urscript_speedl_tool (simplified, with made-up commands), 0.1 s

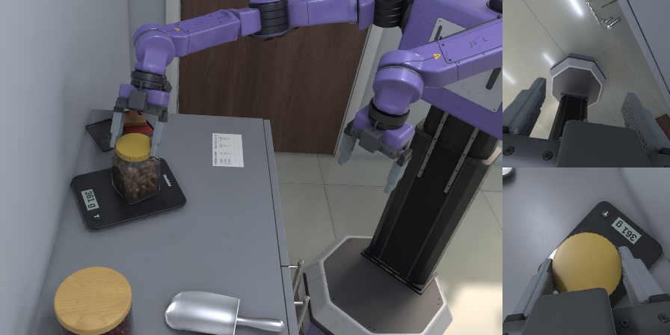R -160 743 864, -12 82 -57, -98 0 20, 76. L 297 661 755, 0 100 0, -75 0 66, 94. Camera 884, 8 67 74, 99 -11 0

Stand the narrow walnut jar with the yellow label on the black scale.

right: speedl(in_tool([0.000, 0.000, 0.000, 0.00, 0.00, 0.00]), a=5)
right: rq_move(7)
left: speedl(in_tool([0.000, 0.000, 0.000, 0.00, 0.00, 0.00]), a=5)
left: rq_move(0)
